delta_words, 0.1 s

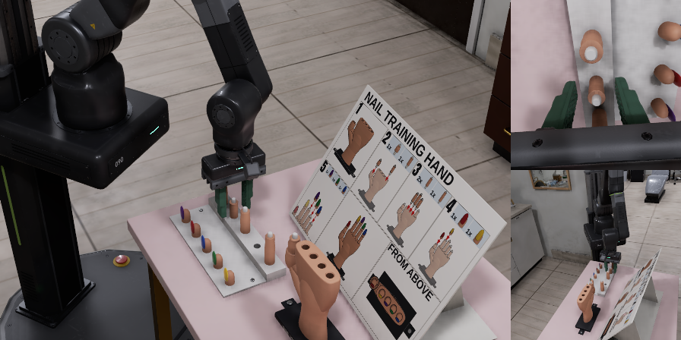R -37 973 1193, -1 100 0, -88 -1 -47, 41. Camera 1018, 0 60 80, 100 0 0

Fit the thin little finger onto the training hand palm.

R right 0 close 40
